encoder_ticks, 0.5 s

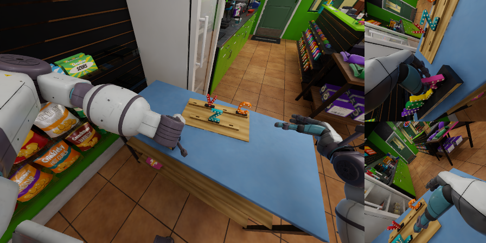R joints 17 37 14 133 33 -59 98, 648 -346 227, 65 66 -37, 64 -74 -20, 119, tips 21 -14 152, 30 130 154, 6 130 155. L joints 111 47 -111 138 25 -96 65, 561 177 120, 18 54 -83, -94 34 2, 12, tips 20 -39 153, 35 -72 155, 8 -71 155. Torso joints 453. Base. Head 14 49. Camera 206 18 626, 63 15 -76, 24 -97 0
2247,2465,2211,3559,2423,1379,3167,119,21,-14,152,30,130,154,6,130,155,3316,2588,780,3624,2331,955,2790,12,20,-39,153,35,-72,155,8,-71,155,453,0,0,2048,2204,2608

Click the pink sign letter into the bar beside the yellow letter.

2246,2465,2210,3559,2423,1380,3167,119,21,-14,152,30,130,154,6,130,155,3313,2585,781,3623,2330,951,2791,16,20,-37,153,35,-74,154,8,-73,154,453,0,0,2048,2204,2608
